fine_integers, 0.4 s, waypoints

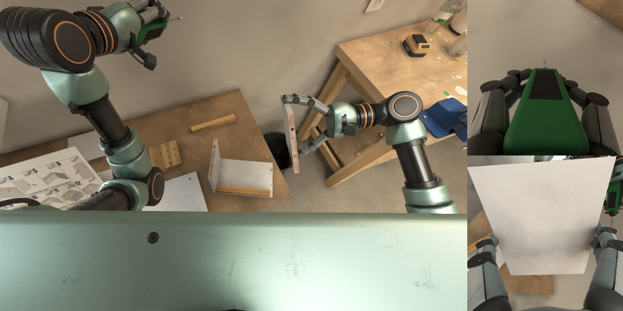R 389 -146 360, -5 96 -28, 57 26 78, 126, tips 0 -82 141, 12 79 143, -12 79 142. L 554 180 521, 87 -23 -44, -17 68 -71, 35, tips 0 26 145, 12 -26 146, -12 -26 146. Base. Camera 115 -1 786, 42 0 -91, 1 -100 0
38931,-14603,36011,-6299,-21476,-15853,12610,0,-8160,14099,1151,7924,14256,-1152,7927,14239,55359,17980,52104,-6687,19937,-7290,3486,0,2583,14471,1151,-2643,14598,-1152,-2584,14578,0,0,0

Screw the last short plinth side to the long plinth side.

38134,-15439,29851,-8426,-18827,-15059,12610,0,-3218,14911,1151,4303,15073,-1151,4769,15043,55329,17988,52168,-6690,19949,-7279,2032,0,-1632,12160,1151,542,13386,-1151,1106,12690,0,0,-1
